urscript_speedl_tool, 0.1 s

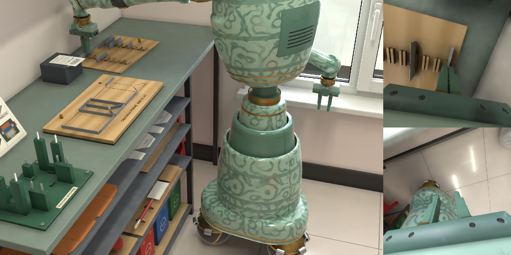R 568 1103 1965, -1 100 0, 92 1 -40, 30. L -451 817 1966, 0 100 0, -92 0 39, 1. Base. Camera 1652, -1 52 85, 100 2 0

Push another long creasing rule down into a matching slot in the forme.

speedl(in_tool([0.000, 0.000, 0.000, 0.00, 0.00, 0.00]), a=5) # right
rq_move(185) # right
speedl(in_tool([0.000, 0.000, 0.000, 0.00, 0.00, 0.00]), a=5) # left
rq_move(255) # left
set_base([0.000, 0.000, 0.00])
